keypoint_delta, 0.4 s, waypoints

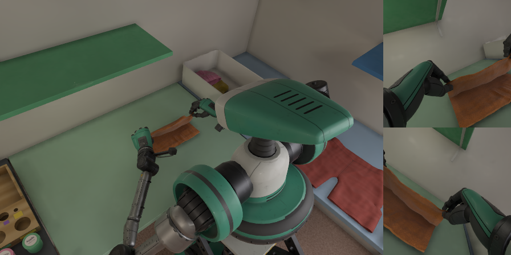R 90 923 969, -55 78 31, -61 -63 48, 0, tips 15 41 124, 21 56 126, 4 54 125, -12 49 122, -28 51 109. L -101 923 814, 4 72 70, 41 62 -67, 0, tips 16 -38 125, 16 -54 126, 6 -45 62, -10 -43 56, -22 -42 51. Base. Camera 1015, 6 72 69, 100 -9 0

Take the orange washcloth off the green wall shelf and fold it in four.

R520531475489490511491488509t500506498i500494498m500499500r500501500l500500500 L517531475494492510491484514t501478492i504521491m500501501r500500500l501501501 B500500500
